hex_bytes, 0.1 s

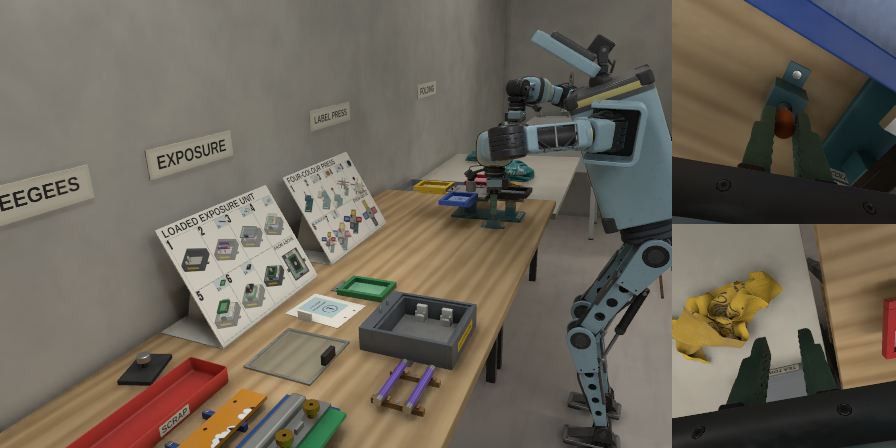R 717 385 2165, 0 100 1, -51 0 -86, 26. L 508 547 1739, 0 100 -1, 26 1 97, 17. Base. Camera 609, -2 31 95, 100 6 0

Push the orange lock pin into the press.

800800800800800800C277FC80578080180180FEB9800800800
